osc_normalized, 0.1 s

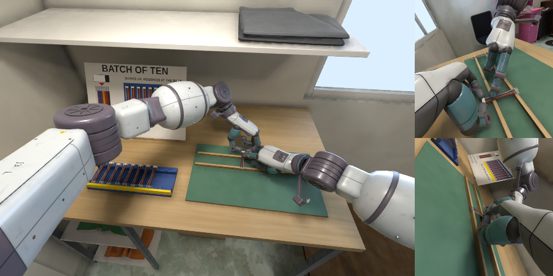R 659 -216 18, 45 -4 -89, 58 77 26, 0, tips 44 96 117, 40 136 150, 8 49 80. L 723 -147 13, -31 0 -95, 15 99 -5, 3, tips 24 -40 132, 27 -72 134, 8 -54 86. Base. Head 0 46. Camera 199 0 631, 70 0 -71, 0 -100 0

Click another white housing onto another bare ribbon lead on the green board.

[0.000, 0.000, 0.000, 0.000, 0.000, 0.000, 1.00, 0.000, 0.000, 0.000, 0.000, 0.000, 0.000, 0.000, 0.000, 0.000, 0.000, 0.000, 0.000, 0.000, 0.000, 0.000, 1.00, 0.000, 0.000, 0.000, 0.000, 0.000, 0.000, 0.000, 0.000, -0.009, 0.000, 0.000, 0.000, 0.000, 0.000]
